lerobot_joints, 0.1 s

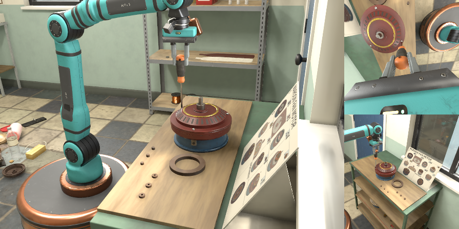R joints 17 -2 83 0 99 -106, 601 -164 288, 0 0 -100, -100 2 0, 31. Base. Camera 832 -1323 620, -21 89 -41, 98 21 -4
{"j1.pos": 17.0, "j2.pos": -1.8, "j3.pos": 83.1, "j4.pos": 0.1, "j5.pos": 98.5, "j6.pos": -105.6, "grip.pos": 28, "forward.pos": 0.0, "left.pos": 0.0, "turn_left.pos": 0.0}

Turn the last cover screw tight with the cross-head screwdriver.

{"j1.pos": 17.0, "j2.pos": -1.9, "j3.pos": 83.8, "j4.pos": 0.1, "j5.pos": 97.9, "j6.pos": -110.1, "grip.pos": 0, "forward.pos": -0.1, "left.pos": 0.1, "turn_left.pos": 0.0}
